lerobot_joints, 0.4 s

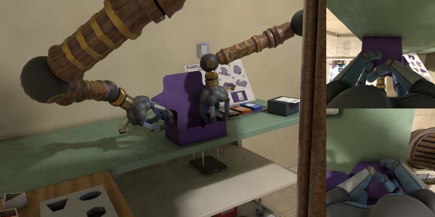R joints 34 74 -109 95 69 -79 -67, 652 -136 892, 0 -11 -99, -69 72 -8, 0, tips 0 33 119, 9 0 178, 0 29 179, -27 1 179. L joints 59 62 -103 89 111 -56 -121, 657 135 937, -2 -77 -64, 72 44 -54, 0, tips 0 -35 122, 8 0 177, 0 -47 178, -47 0 179. Torso joints 466. Base. Camera -370 563 1299, 89 -38 -25, -41 -91 -9
{"right_j1.pos": 34.4, "right_j2.pos": 73.9, "right_j3.pos": -109.1, "right_j4.pos": 95.1, "right_j5.pos": 68.8, "right_j6.pos": -78.7, "right_j7.pos": -66.8, "right_grip.pos": 0, "right_thumb_x.pos": 0.0, "right_thumb_y.pos": 33.5, "right_thumb_z.pos": 119.5, "right_index_x.pos": 9.1, "right_index_y.pos": -0.1, "right_index_z.pos": 178.0, "right_middle_x.pos": -0.4, "right_middle_y.pos": 28.6, "right_middle_z.pos": 179.5, "right_ring_x.pos": -27.5, "right_ring_y.pos": 1.3, "right_ring_z.pos": 179.2, "left_j1.pos": 59.2, "left_j2.pos": 62.5, "left_j3.pos": -103.4, "left_j4.pos": 89.2, "left_j5.pos": 111.5, "left_j6.pos": -55.7, "left_j7.pos": -121.2, "left_grip.pos": 0, "left_thumb_x.pos": 0.0, "left_thumb_y.pos": -34.5, "left_thumb_z.pos": 121.7, "left_index_x.pos": 7.5, "left_index_y.pos": 0.0, "left_index_z.pos": 177.0, "left_middle_x.pos": 0.1, "left_middle_y.pos": -46.7, "left_middle_z.pos": 178.5, "left_ring_x.pos": -47.0, "left_ring_y.pos": 0.0, "left_ring_z.pos": 178.9, "t1.pos": 466.3, "forward.pos": 0.0, "left.pos": 0.0, "turn_left.pos": 0.0}

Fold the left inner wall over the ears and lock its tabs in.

{"right_j1.pos": 34.4, "right_j2.pos": 73.8, "right_j3.pos": -109.3, "right_j4.pos": 94.9, "right_j5.pos": 68.7, "right_j6.pos": -78.6, "right_j7.pos": -66.8, "right_grip.pos": 0, "right_thumb_x.pos": 0.0, "right_thumb_y.pos": 37.1, "right_thumb_z.pos": 120.4, "right_index_x.pos": 2.2, "right_index_y.pos": 2.1, "right_index_z.pos": 174.8, "right_middle_x.pos": 0.5, "right_middle_y.pos": 25.4, "right_middle_z.pos": 177.2, "right_ring_x.pos": -27.3, "right_ring_y.pos": -2.6, "right_ring_z.pos": 178.1, "left_j1.pos": 56.0, "left_j2.pos": 63.6, "left_j3.pos": -105.4, "left_j4.pos": 90.4, "left_j5.pos": 106.6, "left_j6.pos": -51.9, "left_j7.pos": -115.4, "left_grip.pos": 0, "left_thumb_x.pos": 0.0, "left_thumb_y.pos": -34.4, "left_thumb_z.pos": 121.0, "left_index_x.pos": 7.4, "left_index_y.pos": 0.0, "left_index_z.pos": 177.0, "left_middle_x.pos": 0.1, "left_middle_y.pos": -47.4, "left_middle_z.pos": 178.8, "left_ring_x.pos": -48.8, "left_ring_y.pos": -0.1, "left_ring_z.pos": 179.4, "t1.pos": 466.2, "forward.pos": 0.0, "left.pos": 0.0, "turn_left.pos": 0.0}
